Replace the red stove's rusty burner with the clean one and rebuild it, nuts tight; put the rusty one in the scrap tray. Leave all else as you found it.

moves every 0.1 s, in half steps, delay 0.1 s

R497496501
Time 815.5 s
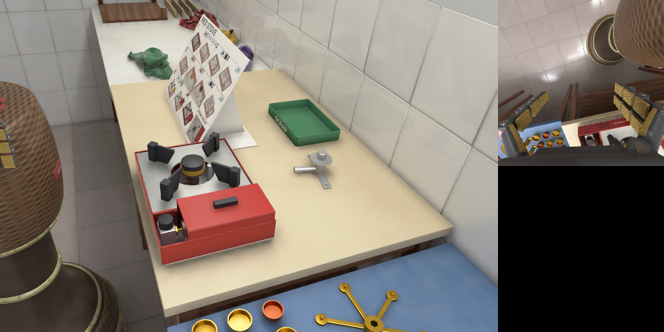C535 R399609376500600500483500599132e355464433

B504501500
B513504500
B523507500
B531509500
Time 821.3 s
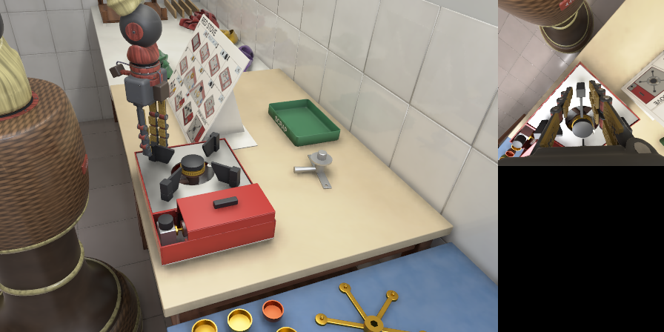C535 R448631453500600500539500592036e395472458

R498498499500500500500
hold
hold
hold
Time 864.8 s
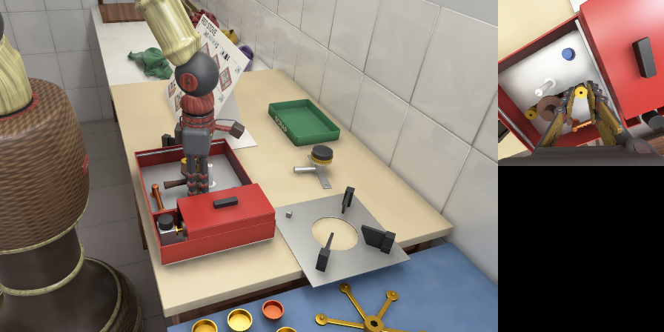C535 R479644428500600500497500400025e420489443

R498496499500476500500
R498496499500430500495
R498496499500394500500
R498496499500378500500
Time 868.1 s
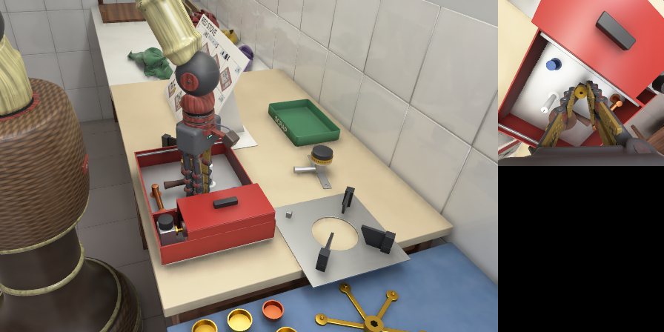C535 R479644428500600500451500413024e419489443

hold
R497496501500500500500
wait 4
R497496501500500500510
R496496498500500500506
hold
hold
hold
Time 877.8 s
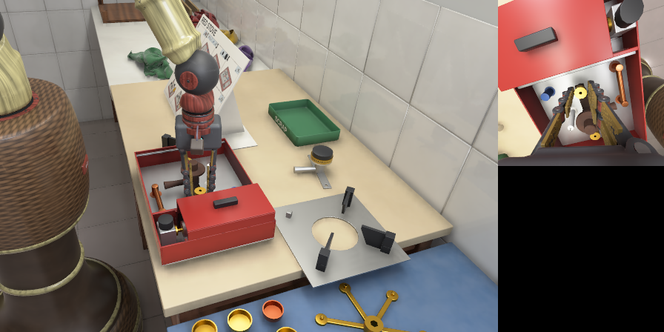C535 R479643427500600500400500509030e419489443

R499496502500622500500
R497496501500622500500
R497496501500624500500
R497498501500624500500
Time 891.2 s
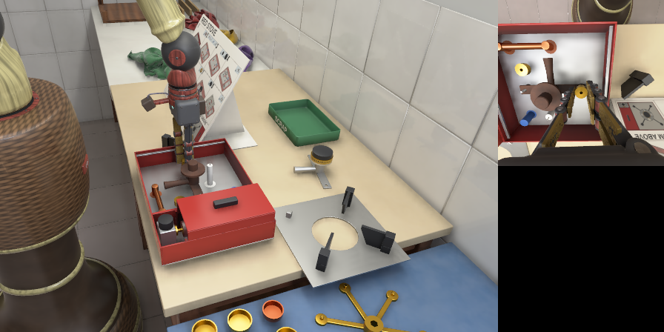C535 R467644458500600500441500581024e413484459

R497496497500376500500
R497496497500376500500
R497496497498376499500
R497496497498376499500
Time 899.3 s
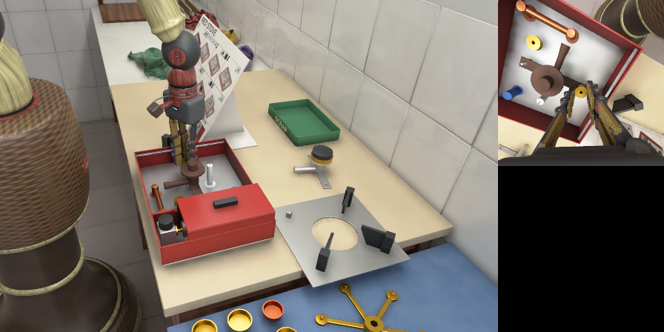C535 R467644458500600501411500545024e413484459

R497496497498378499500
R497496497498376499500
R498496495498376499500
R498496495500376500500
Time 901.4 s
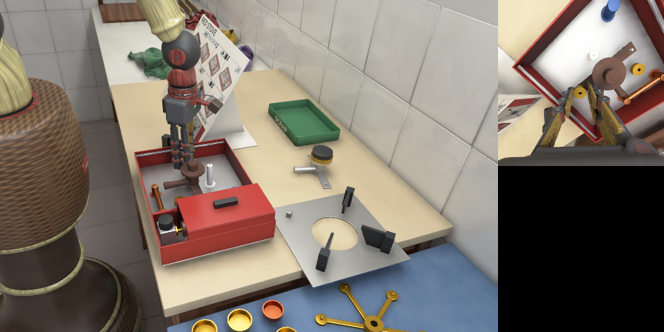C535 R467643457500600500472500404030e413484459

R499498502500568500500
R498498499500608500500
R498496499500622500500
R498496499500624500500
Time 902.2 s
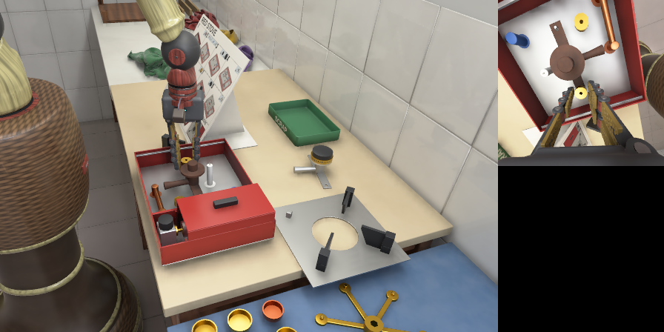C535 R467644457500600500401500514030e413484459

R498496499500624500500
R498496499500624500500
R498496499500624500500
R498498499500624500500
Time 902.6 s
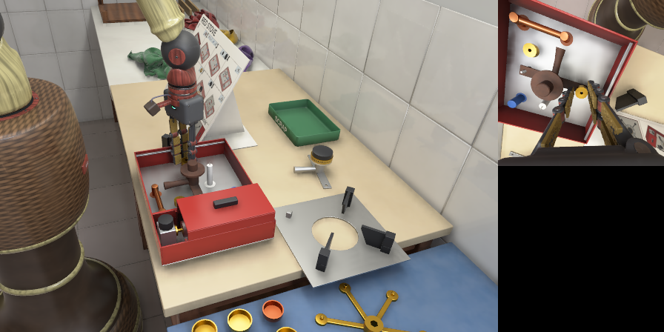C535 R467643457500600500449500586030e413484459

R498498499500622500500
R498498499500622500500
R498496499502624501500
R498496499502624501500
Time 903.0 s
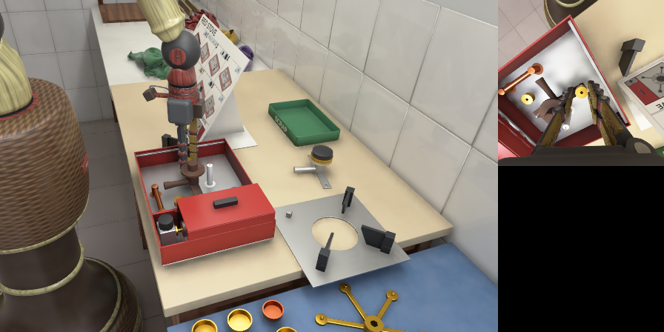C535 R467644457500600500534500594030e413484459

R498496499500624500500
R498498499500622500500
R497498501500622500500
R498498499500624500500
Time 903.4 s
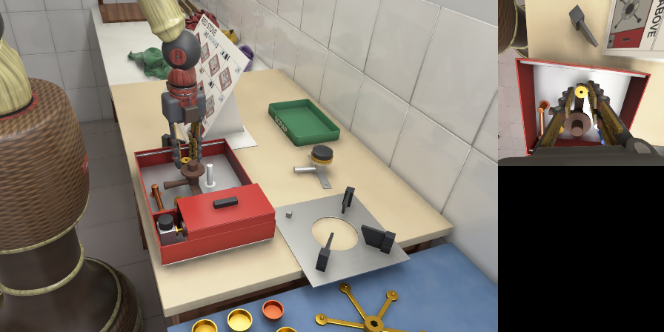C535 R467643457500600500590500543030e413484459

R498496499500624500500
R498496499500624500500
R498496499500624500500
R498498499498622499500
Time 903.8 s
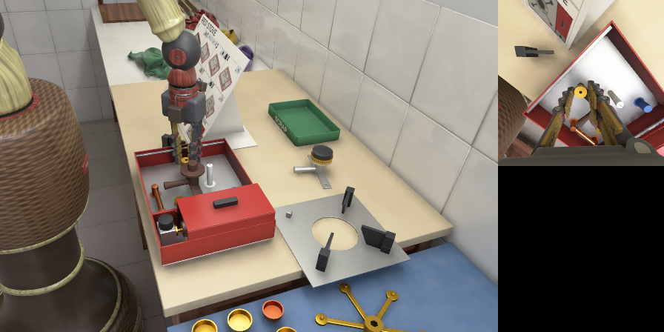C535 R467643457500600500590500456030e413484459

R498498499498622499500
R496498498500602500491
R498496499500556500500
hold
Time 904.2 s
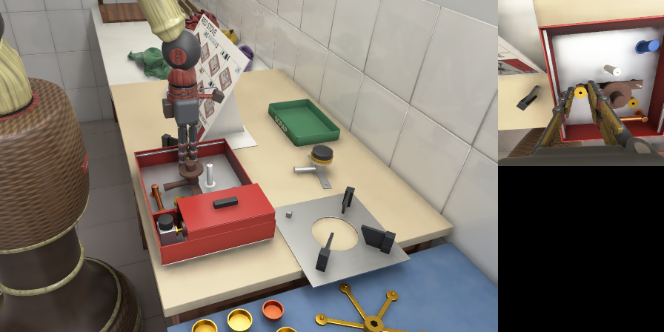C535 R467644457500600500523500403030e413484459

hold
hold
hold
hold
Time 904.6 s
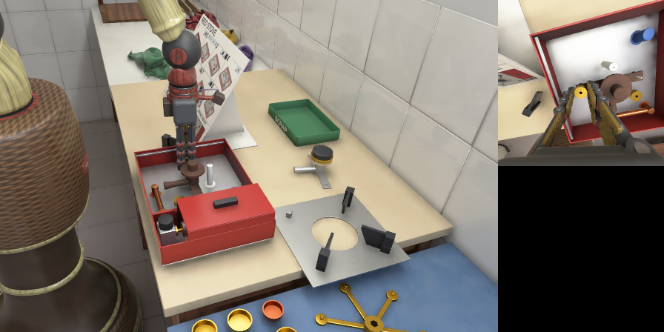C535 R467644458499600500520500402026e413484459

hold
R500496496501478498495
R500496496501430498500
R500496496500392500500
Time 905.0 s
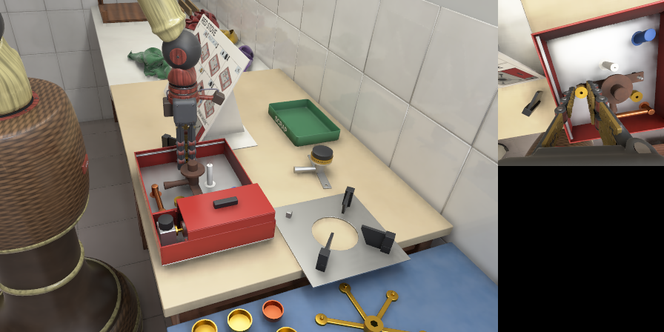C535 R467644458500600500526500403024e413484459

R500496496500378500500
R500496496500376500500
R499496497501374498500
R499496497500374500500
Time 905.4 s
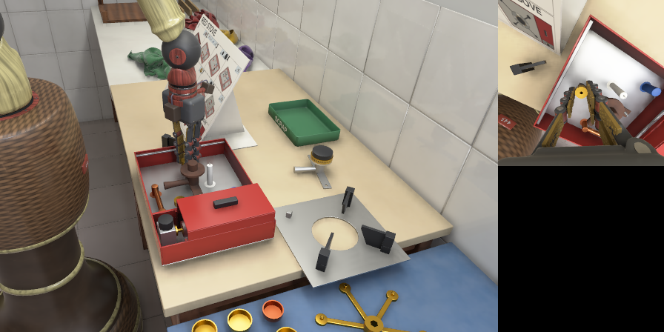C535 R467644458500600500588500452024e413484459

R499496497500376500500
R499496497500376500500
R499496497500376500500
R499496497500376500500
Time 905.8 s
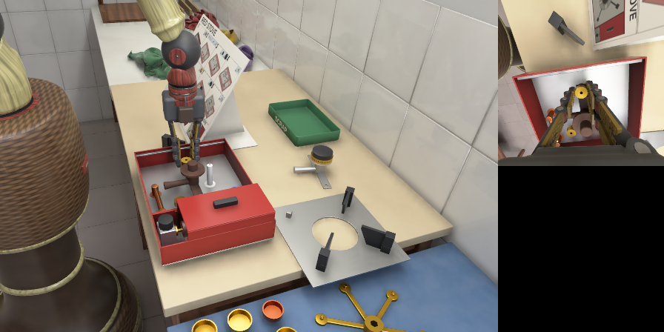C535 R467643457500600500587500549024e413484459

R499496497500376500500
R499496497500376500500
R498496499500376500500
R498496499500376500500
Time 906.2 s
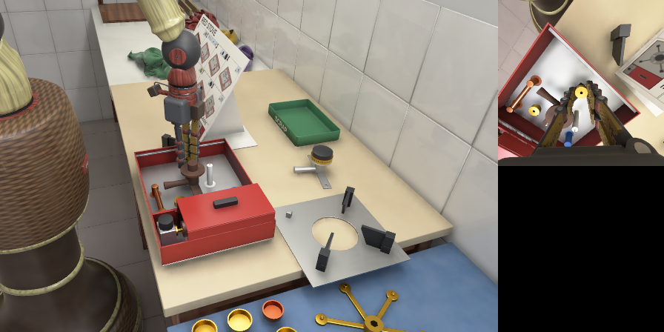C535 R467643457500600500516500599024e413484459

R498496499500376500500
R498496499500378500500
R498496499500378500500
R496496498500376500500
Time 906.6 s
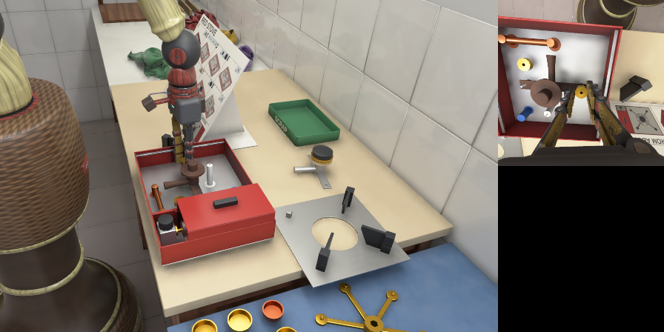C535 R467643457500600500434500575024e413484459

R496496498500376500500
R496496498500376500500
R497496497500376500500
R497496497500376500500
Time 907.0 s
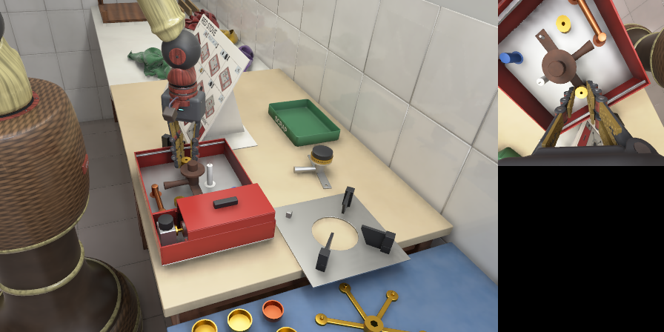C535 R467643458500600500400500495024e413484459

R497496497500376500500
R497496497500376500500
R497496497500378500500
R497496497498400499500
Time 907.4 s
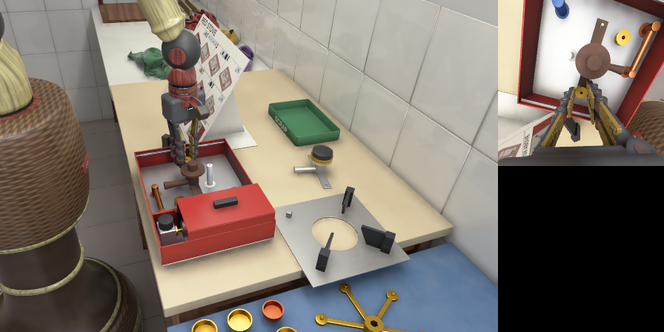C535 R467643458500600501432500426024e413484459

R497496497498444499500
hold
hold
hold
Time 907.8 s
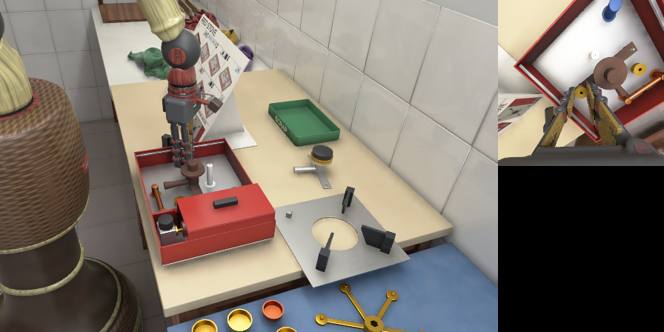C535 R467643458500600500473500404024e413484459

R498498499500500500500
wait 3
R499498497500500500510
R499498497500500500506
hold
hold
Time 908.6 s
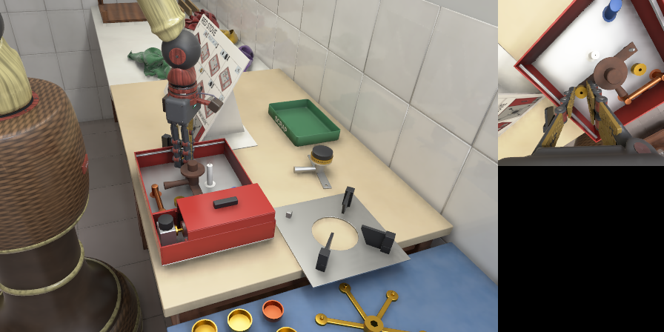C535 R467643458500600500473500404024e413484459

hold
R498496499
R498496499500514500500
R496496498500556500500
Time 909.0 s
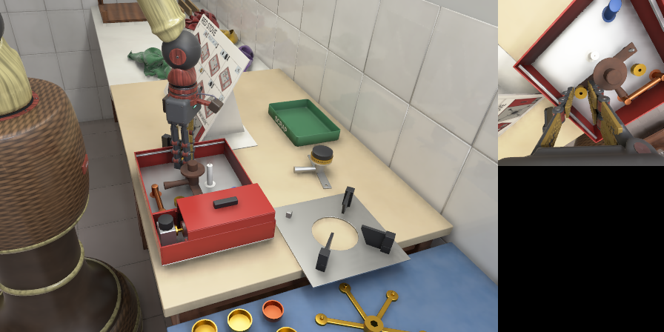C535 R467643458500600500472500404030e413484459

R497496497500594500500
R499496497500614500500
R498496499500620500500
R498496499500622500500
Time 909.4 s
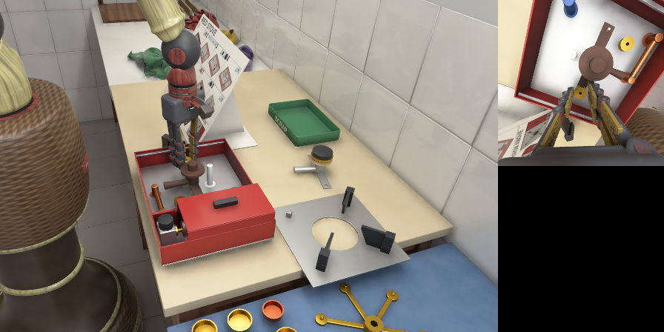C535 R467643457500600500425500434030e413484459

R498496499500624500500
R498498499500624500500
R497498501500624500500
R497498501500622500500
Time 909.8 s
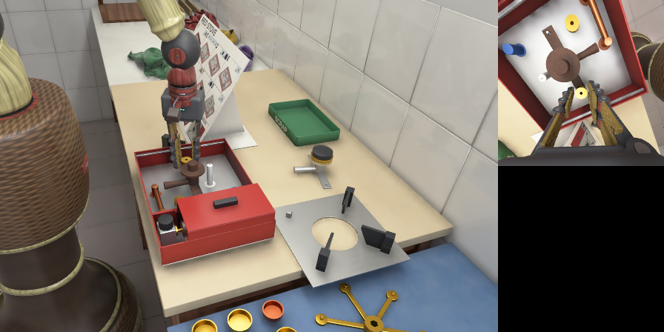C535 R467643457500600500404500527030e413484459

R498496499500622500500
R498496499500624500500
R498498499500624500500
R498498499500624500500
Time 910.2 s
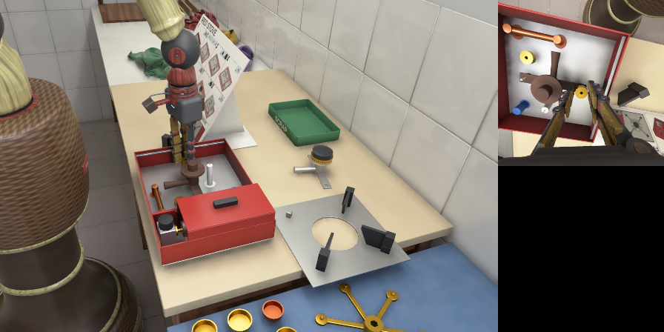C535 R467643457500600500461500592030e413484459

R498498499500624500500
R498496499500624500500
R498496499500622500500
R498496499500622500500
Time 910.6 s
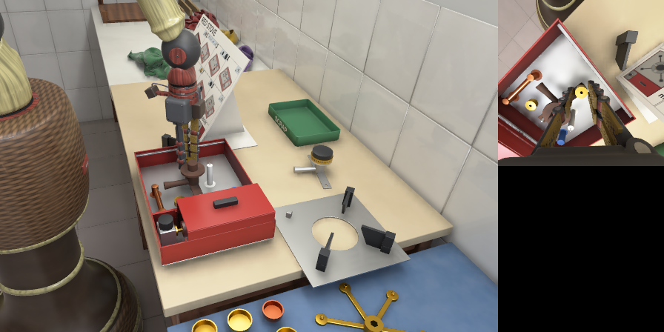C535 R467643457500600500547500588030e413484459

R498498499500624500500
R498498499501624498500
R498498499501624498500
R498496499500624500500
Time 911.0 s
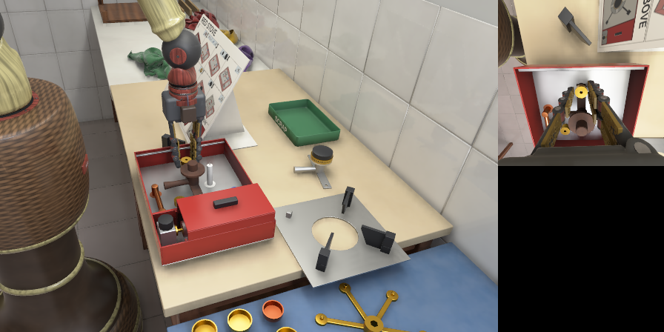C535 R467643457500600500595500530030e413484459

R498496499500622500500
R500496500500622500500
R498498499500624500500
R498498499500624500500
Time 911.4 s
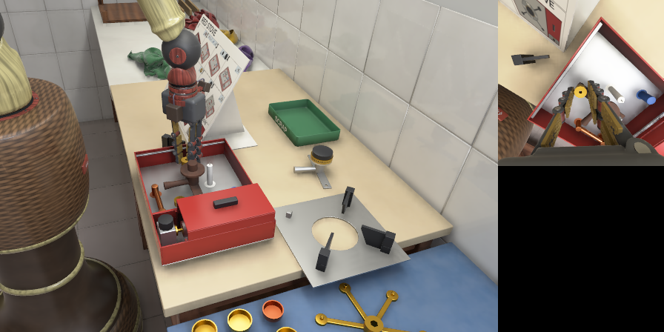C535 R467643457500600500577500436030e413484459

R498498499500614500491
R498496499501574498500
hold
R498496499500504500500
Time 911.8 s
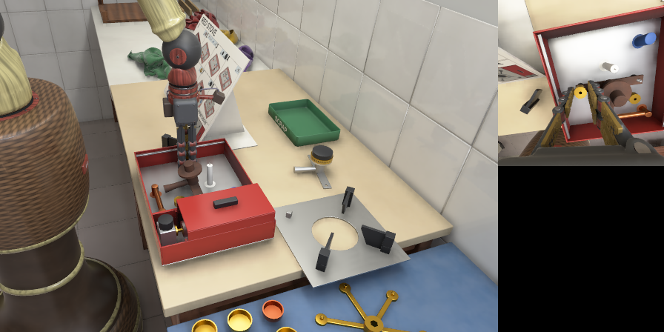C535 R467643457500600500521500402030e413484459

hold
R498498499
hold
hold
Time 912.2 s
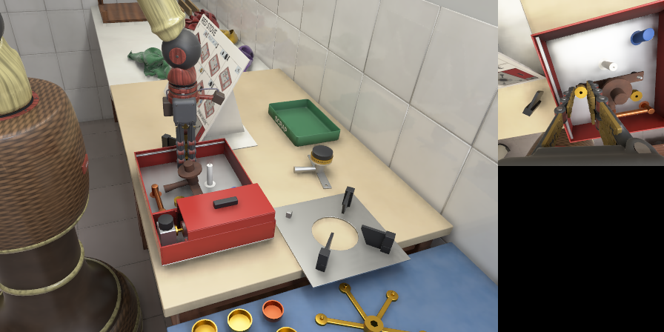C535 R467643458500600500521500402025e413484459

R499498497498492499495
R499498497498450499500
R499498497500406500500
R499498497500382500500
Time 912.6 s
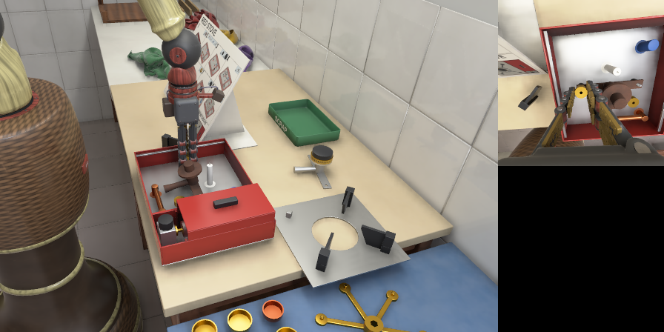C535 R467643458500600500542500409025e413484459

R499498497501376498500
R499498497500374500500
R499498497500374500500
R499498497500374500500
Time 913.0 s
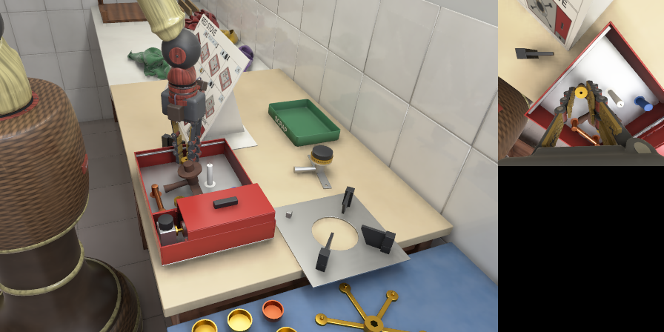C535 R467643458500600500599500486025e413484459

R499498497500376500500
R499498497500376500500
R499498497500376500500
R499498497500376500500
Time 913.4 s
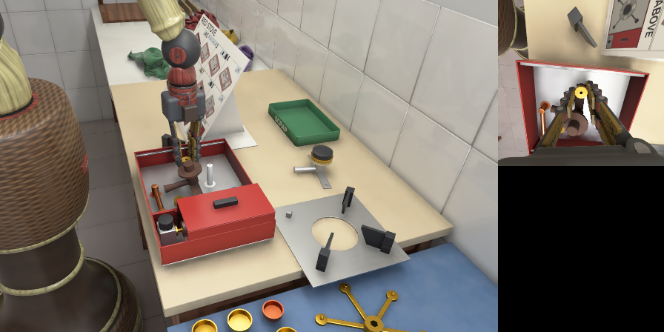C535 R467643458500600500573500568025e413484459

R499498497500374500500
R499498497500374500500
R499498497500376500500
R499498497500376500500
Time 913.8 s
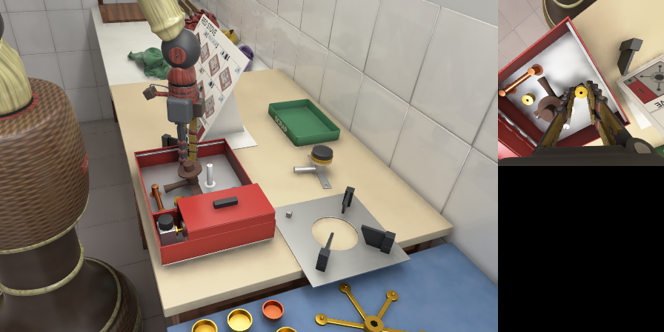C535 R467643457500600500492500600025e413484459

R499498497500376500500
R499498497500376500500
R499498497500376500500
R499498497500376500500
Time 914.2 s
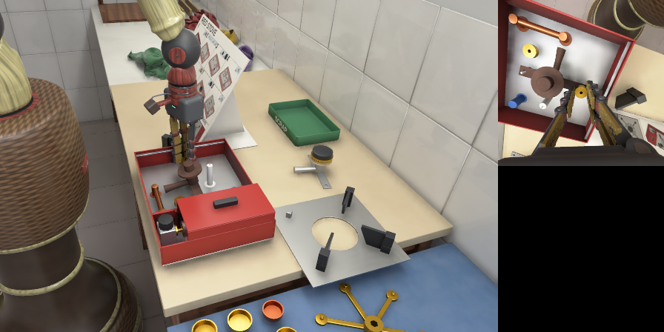C535 R467643457500600500418500557025e413484459

R499496497500376500500
R497496497500376500500
R497496497500376500500
R497496497498376499500
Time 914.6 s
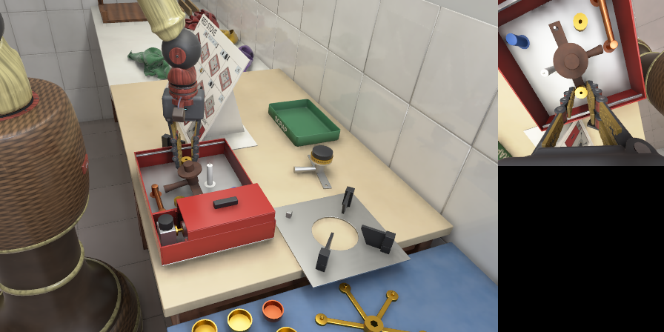C535 R467643458500600501404500472025e413484459

R497496497498374499500
R497496497500374500500
R497496497500384500500
R497496497500426500500
